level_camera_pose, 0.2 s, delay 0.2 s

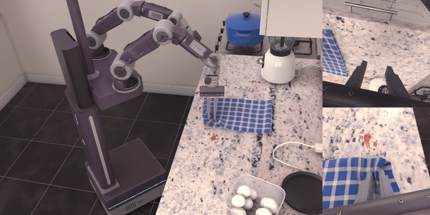R 130 1118 1298, -6 84 -53, -99 -1 10, 15. L 139 1008 1639, 56 81 -19, 32 0 95, 44. Camera 1139, -6 62 78, 100 10 0
R533780575494584447401499510015 L535752660556581481532500595044

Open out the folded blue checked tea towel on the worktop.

R535779574494584447401499510004
